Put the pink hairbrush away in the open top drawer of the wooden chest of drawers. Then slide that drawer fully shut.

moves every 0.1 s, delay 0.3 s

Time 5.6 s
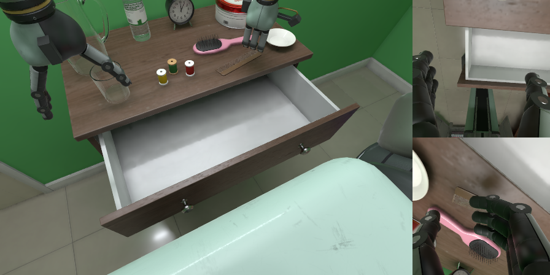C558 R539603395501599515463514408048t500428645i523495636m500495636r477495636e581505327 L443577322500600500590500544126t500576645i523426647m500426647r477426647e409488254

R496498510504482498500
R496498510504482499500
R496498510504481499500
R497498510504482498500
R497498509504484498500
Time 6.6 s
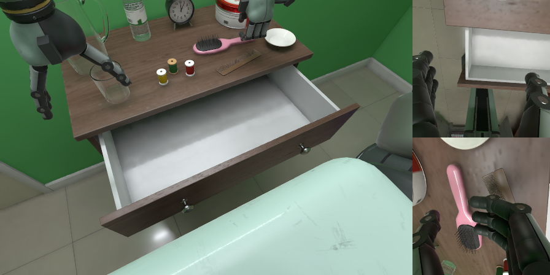C558 R535602407492596525527527407048t500428645i523495636m500495636r477495636e580506328 L443576322500600500590500544126t500576645i523426647m500426647r477426647e409488254

hold
R499507504
R498516509
R498521511
R498523510
R498519506
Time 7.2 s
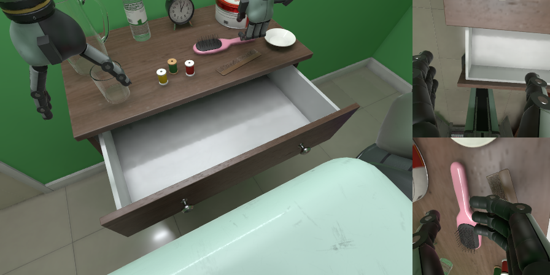C558 R535604409491596526530528409048t500428645i523495636m500495636r477495636e580507329 L443576322500600500590500544126t500576645i523426647m500426647r477426647e409488254

R499514502
R499511500
R499510500
R499506500
hold
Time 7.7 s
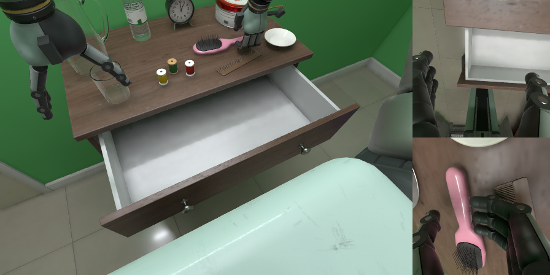C558 R534615413492596526530527409048t500428645i523495636m500495636r477495636e576513334 L443577322500600500590500544126t500576645i523426647m500426647r477426647e409488254

hold
Ri500501501
hold
hold
R499500499
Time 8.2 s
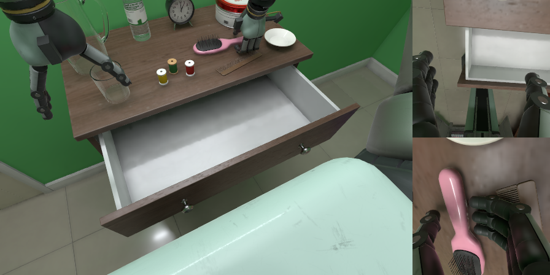C558 R534618414492596526530528409048t500428645i523494636m500495636r477495636e575515335 L443576322500600500590500544126t500576645i523426647m500426647r477426647e409488254

R499501500
R499501500
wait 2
Rt500509500i500501500m500501501r500501501
Rt500521503
Rt500537505i500502501m500501502r500501502
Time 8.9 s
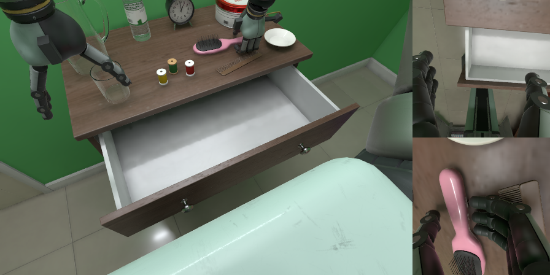C558 R534619415492596527530528409048t500428645i523494636m500494636r477494636e575515335 L443576322500600500590500544126t500576645i523426647m500426647r477426647e409488254

Rt500536502r500502502
Rt500535498i500501501m500502502
Rt500536494
Rt500536492i500497499m500500499r500500499
Rt500535492i500493498m500497498r500497498
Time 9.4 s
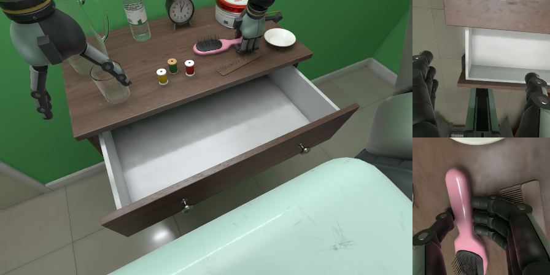C558 R534618415491596527530528409023t500454649i523496636m500495637r477495637e575515335 L443576322500600500590500544126t500576645i523426647m500426647r477426647e409488254

Rt500535491i500489496m500493496r500494496
hold
Ri500495498m500495498r500496498
Ri500492496m500491496r500493496
R501502497i500489494m500488495r500490495
